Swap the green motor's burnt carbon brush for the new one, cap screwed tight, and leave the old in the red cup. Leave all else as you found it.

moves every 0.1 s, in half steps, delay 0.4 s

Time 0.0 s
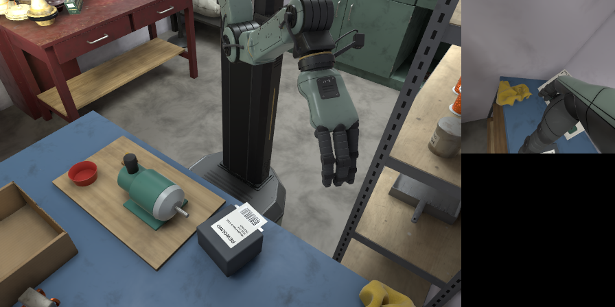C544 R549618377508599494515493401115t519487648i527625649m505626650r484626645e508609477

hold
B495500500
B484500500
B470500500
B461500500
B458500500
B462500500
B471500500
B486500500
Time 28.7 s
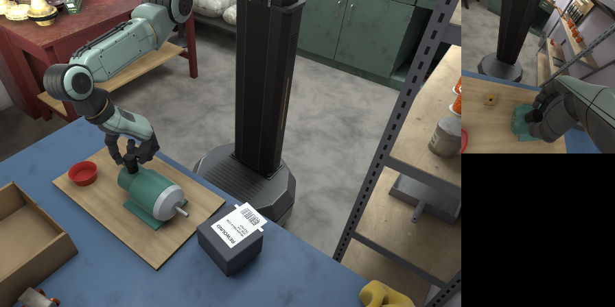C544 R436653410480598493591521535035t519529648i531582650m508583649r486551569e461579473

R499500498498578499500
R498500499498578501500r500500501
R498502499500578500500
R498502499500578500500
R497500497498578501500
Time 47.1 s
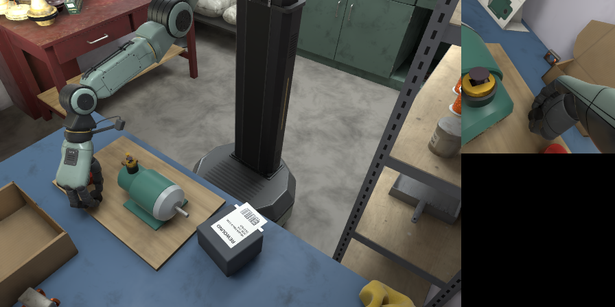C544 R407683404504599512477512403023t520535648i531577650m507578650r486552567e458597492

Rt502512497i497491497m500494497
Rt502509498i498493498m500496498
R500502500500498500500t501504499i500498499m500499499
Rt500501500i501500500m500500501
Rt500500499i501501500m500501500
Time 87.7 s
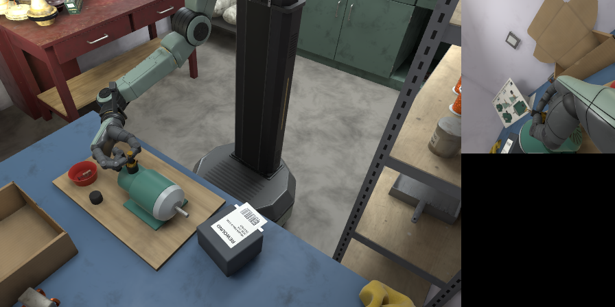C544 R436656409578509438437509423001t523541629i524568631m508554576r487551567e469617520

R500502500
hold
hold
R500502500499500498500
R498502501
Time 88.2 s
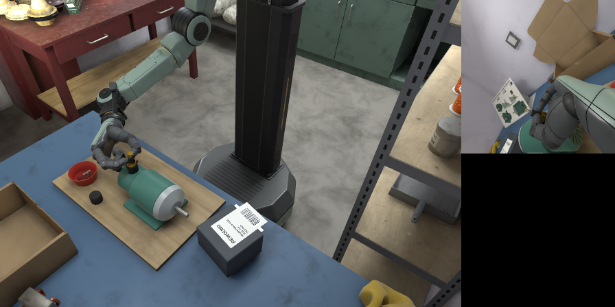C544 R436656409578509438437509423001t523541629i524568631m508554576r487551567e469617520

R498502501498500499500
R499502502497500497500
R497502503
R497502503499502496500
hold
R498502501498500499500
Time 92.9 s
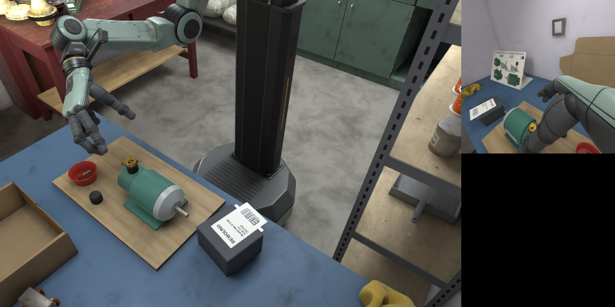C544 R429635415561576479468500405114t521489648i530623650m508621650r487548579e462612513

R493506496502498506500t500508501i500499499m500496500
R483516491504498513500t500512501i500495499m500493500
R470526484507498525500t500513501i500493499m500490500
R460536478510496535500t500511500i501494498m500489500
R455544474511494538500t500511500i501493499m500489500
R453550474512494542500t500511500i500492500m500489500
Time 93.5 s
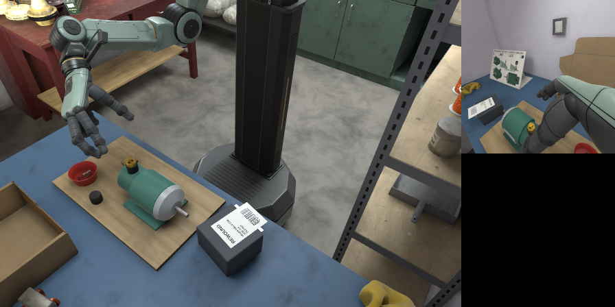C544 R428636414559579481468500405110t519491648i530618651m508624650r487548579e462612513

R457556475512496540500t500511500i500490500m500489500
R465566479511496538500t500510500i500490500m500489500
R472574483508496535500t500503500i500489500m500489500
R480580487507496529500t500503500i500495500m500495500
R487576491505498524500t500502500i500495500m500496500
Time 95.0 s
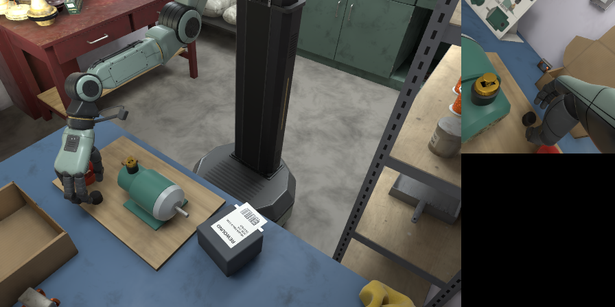C544 R407675404500600500477500403055t520519649i531593650m508593650r487548580e463606501

R500506500t500505500i500495500m500495500
R500512500
R502518499t500504500i500495500m500495500
R502522499t500504500i500495500m500495500
R502522499t500504500i500495500m500495500
R500518500t500504500i500495500m500495500
R500512500t500504500i500495500m500495500
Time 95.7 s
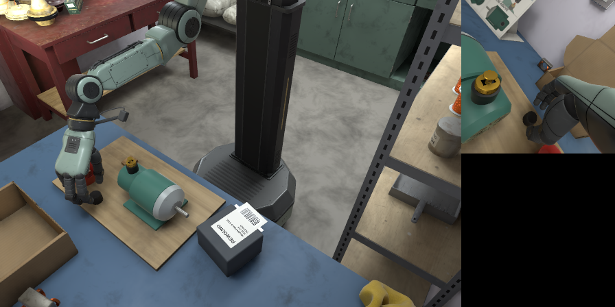C544 R407677404500600500477500403048t520522649i531589650m508590650r487548580e463606501

R500508500t500504500i500495500m500495500
Rt500505500i500495500m500495500
R500502500t500505500i500495500m500495500
Rt500505500i500495500m500495500
Rt499500500i500498500m500498500
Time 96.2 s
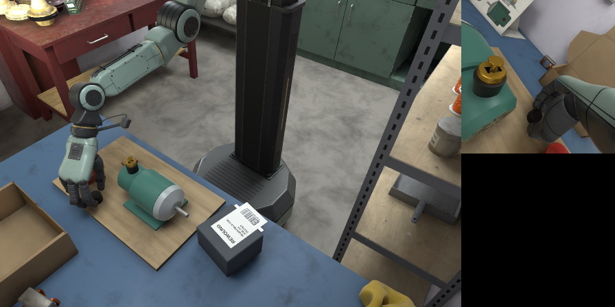C544 R407682404500600500477500403035t520528649i531582650m508582650r487548580e462605500

Rt500508498i499497499m500497499r500500499
Rt501518495i499493498m499493497r500500496
Rt502524493i498490497m499490496
Rr500500496
R500498500t502523493i498488496m500489495r500500497
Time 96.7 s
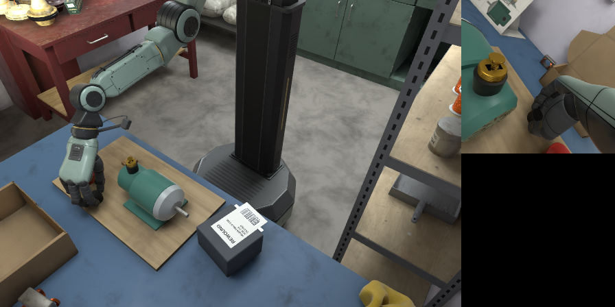C544 R407683404500600500477500403025t520532649i531576650m508577650r487548580e462605500

R500490500r500500497
R500478500r500500497
R500462500r500501497
R500450500500496500500
R502444501502488499500t503523493r500501497
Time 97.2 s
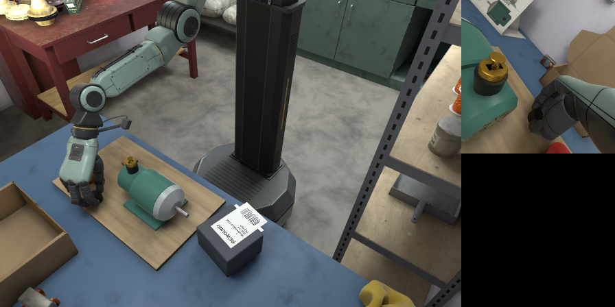C544 R407683404500600500477500403022t519535648i530576650m508576650r487548575e462605500

R507444502502480499500
R509448502500466500500
R513452502500454500500r500501498
R513452502501448498500
R513454502501446498500
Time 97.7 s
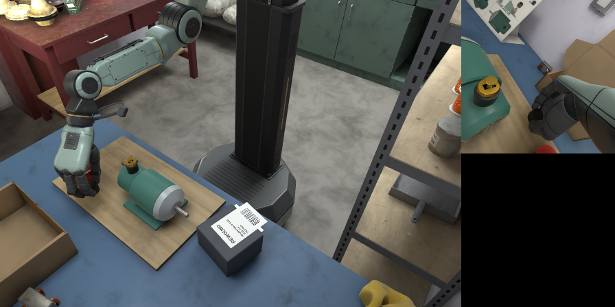C544 R408672404500600500481500402022t519534648i530575650m508576649r487549571e463606501

R513456502499444498500r500501499
R516456504499444498500
R516454504501444498500
R518458503502444499500
R524464505502444499500
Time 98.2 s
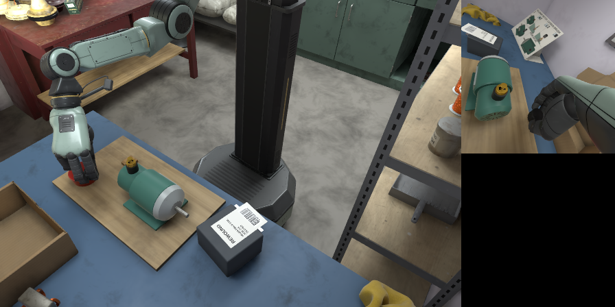C544 R411658405499600500523500403022t520534648i530575650m508576649r487550568e456601498

R535474506501444498500
R544484508501444498500
R549492511502444499500
R551496512502444499500
R553498510501448498500
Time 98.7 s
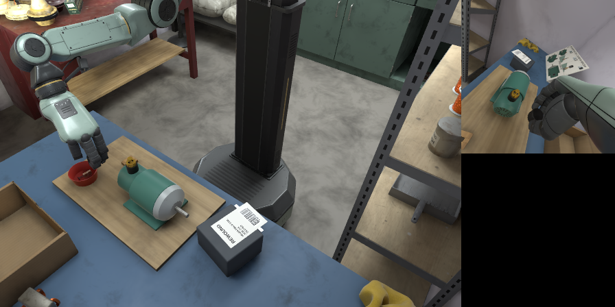C544 R416647406499600500570500428022t520534648i530575650m508576649r487551567e449588489

R546500507501454498500
R538506508502462499500
R523508506500478500500
R511508503500490500500
R505506503502496499500
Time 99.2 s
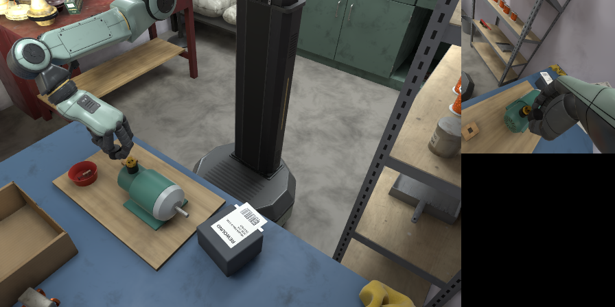C544 R429644409500600499596500473022t520534648i530575650m508576649r487551567e450580481

R500504500
R500502500
hold
hold
R500504500
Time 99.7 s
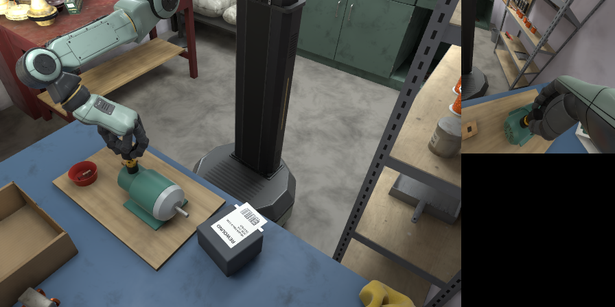C544 R435646410500600500600500493022t520534648i530575650m508576649r487551567e452578477

R500510500
R500514500
R500518500
R500516500
R500514500
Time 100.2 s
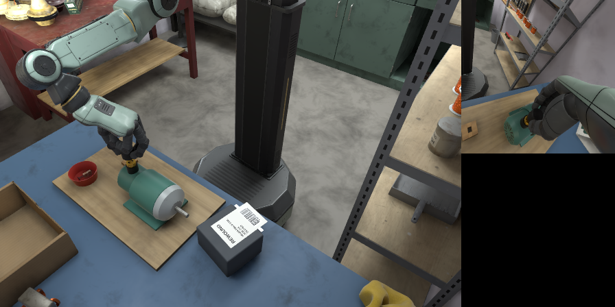C544 R435647410500600500600500493022t520534648i530575650m508576649r487551567e452577477

R500514500
R500512500
hold
R500512500
R500512500500506500500
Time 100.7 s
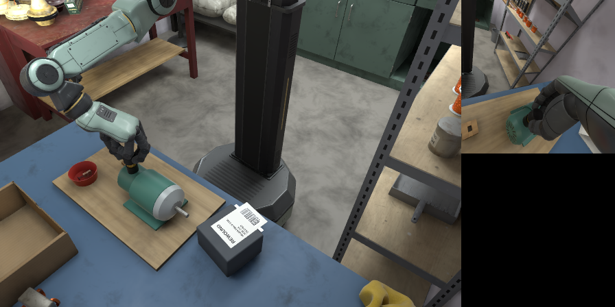C544 R435651411500600500600500493022t520534648i530575650m508576649r487551567e451575476

R500510500500514500500
R500510500500524500500
R500512500500534500500
R501510502500544500500
R501510502501552502500
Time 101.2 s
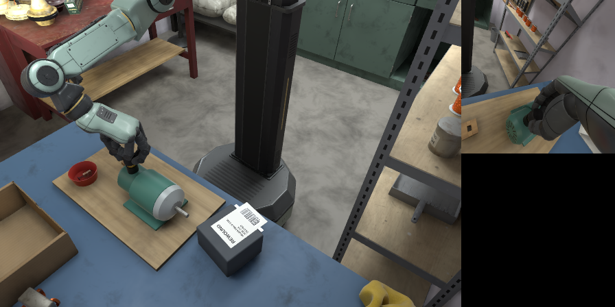C544 R435652410500600500600500491022t520534648i531575649m508575649r487551567e451575476

R502510499500558500500
R500512500500564500500
R500510500500568500500
R501504502500574500500
R501506502500576500500
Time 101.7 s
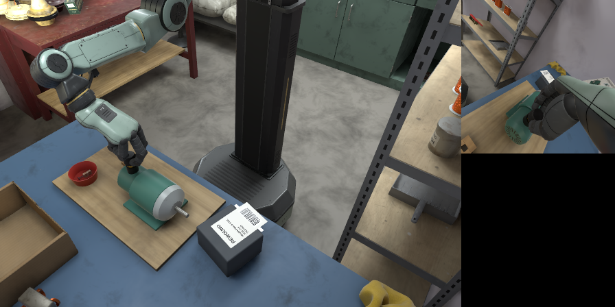C544 R435652410500600500590500457022t519534648i531575649m508575649r487551567e456592488

R500506500500576500500
R500504500500576500500
R500504500500574500500
R500504500501570502500
R500504500501568502500
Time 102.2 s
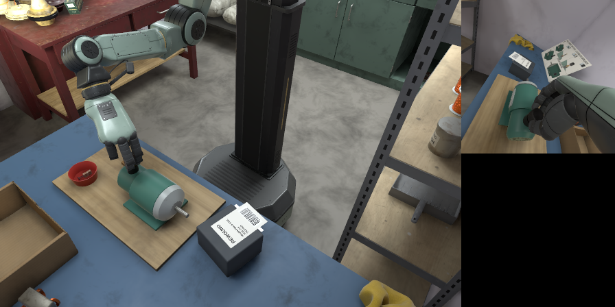C544 R435653410500600500545500411022t519534648i531575650m508576649r487551567e468609503

R500504500499566502500
R498504501499566502500
R498504501500566500500
R500504500500568500500
R500504500501568502500
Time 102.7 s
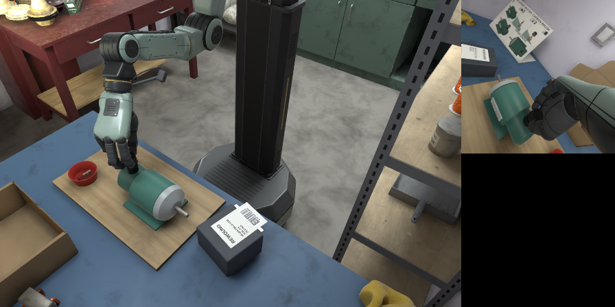C544 R435653410501600500478501403022t519534648i531575649m508576649r487551567e480618512

R498504501502566501500
R498504501502568499500
R498504501500572500500
R498504501502576501500
R500504500502576501500
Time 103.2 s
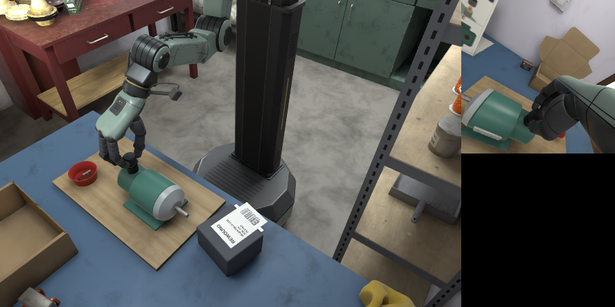C544 R435653410500600499424500435022t519534648i531575649m508576649r487551567e486618510

R498504501502576499500t504523493m499490497
R498504501502576499500
R498504501502576501500
R498504501502574499500
R498504501502566499500
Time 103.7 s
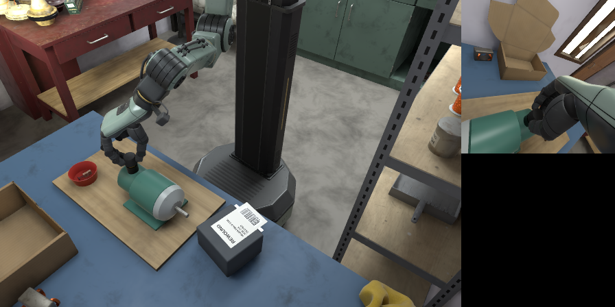C544 R435653410500600499400500498022t519534648i531575649m508576649r487551567e488612497

R498504501502556499500
R498504501500552500500
R498504501500546500500
R498504501501538498500
R498504501501534498500
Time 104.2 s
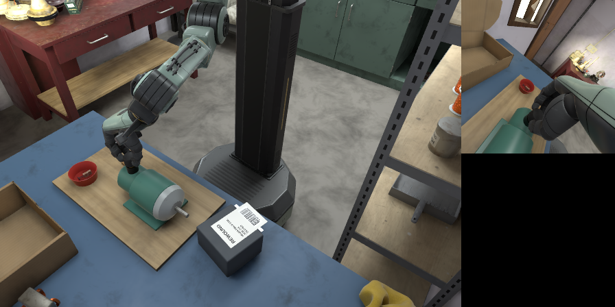C544 R435653410500600500422500563022t519534648i530575649m507575649r487551567e484595478

R498504501500528500500
R498504501500520500500
R498502501499512498500
hold
hold
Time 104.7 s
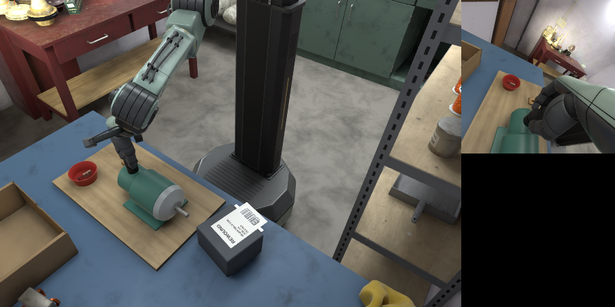C544 R435653410500600500453500588022t519534648i530575649m507575649r487551567e477577465

R500500500500500500500
hold
hold
hold
R500500500
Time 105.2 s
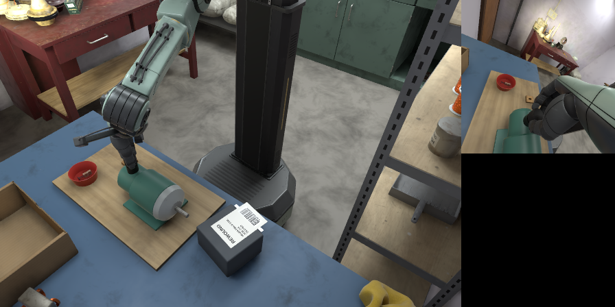C544 R435653410500600500462500593022t519534648i530575649m507576650r487551567e475568461

hold
hold
hold
R498502501t503519495i499491497m500492497
R498504501500498500500t501507498i500496499m500497499
R498502501500496500500t500499500i500501500m500501500
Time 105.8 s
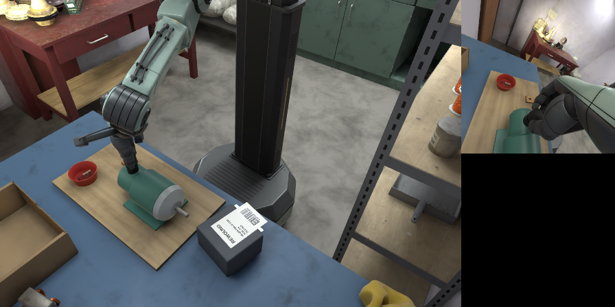C544 R435653410500600500462500593022t520534648i530575650m507576650r487551567e475569461

R498502501500492500500
R500502500498484501500i499501500m500501500
R500500500498476501500t500500499i500501500m500501500
R500500500498466499500t500498500i500503500m500503500
R500500500499460498500t500495500i500506500m500507500r500499503
R501500502498456501500t500494500i500506500m501508500r500497507
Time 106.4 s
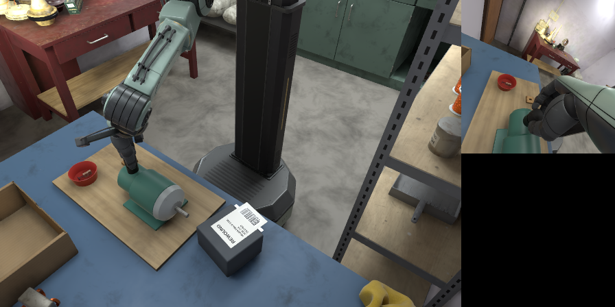C544 R435653410500600500459500591025t519532649i531577650m507577650r487551567e476572463

R501500502498450501500t500497500m501504500r500498509
R501502502498444499500r500498507
R500500500498436499500t500501500r500500505
R500500500498428499500t500501500r500500504
R500500500499424496500
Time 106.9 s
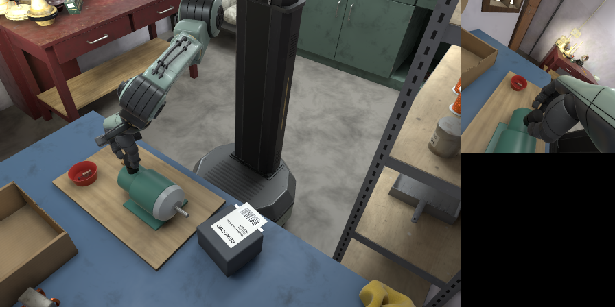C544 R435653410502600499432502573036t520528648i530582650m507584650r487550570e481591474

R501502502499422496500
R498502501499424498500
R498502501499426498500
R500500500499428496500
R500500500499428496500
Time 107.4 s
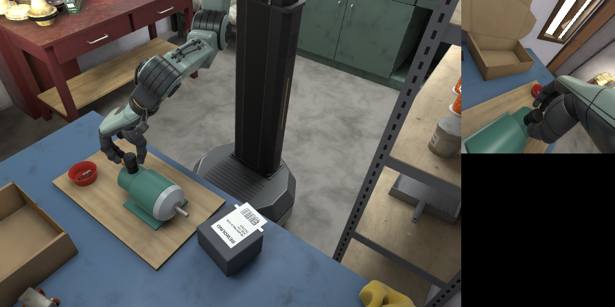C544 R435653410505600500402505517038t520527648i531584650m508585650r487548579e486608491

R499500498499430496500
R499502498501430496500
R499500498501430496500
R501500498501430498500
R501500498501430498500
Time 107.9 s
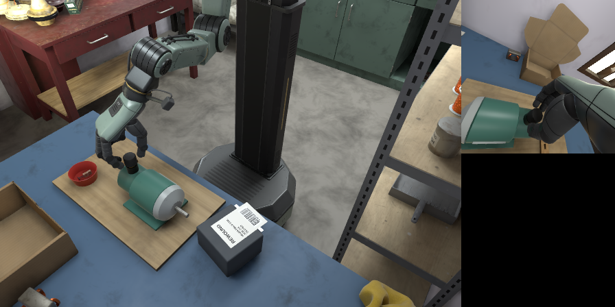C544 R435653410506600505415508447038t520528648i531584650m508585650r487548580e485616505

R500500500503430497500
R500500500503430497500
R502500499503430497500
R502500499503428497500
R502500499504426499500
